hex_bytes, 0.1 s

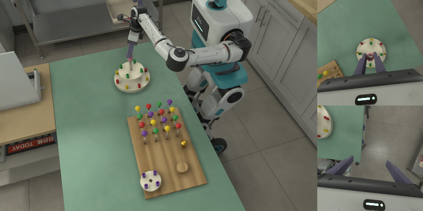R -131 916 1494, 0 100 0, -29 0 96, 128. L -157 948 1092, -26 96 2, 9 1 100, 27. Base. Camera 1148, 0 79 62, 100 0 0

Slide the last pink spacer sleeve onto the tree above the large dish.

8008008008008008000007F37FB830800800800D62800800800
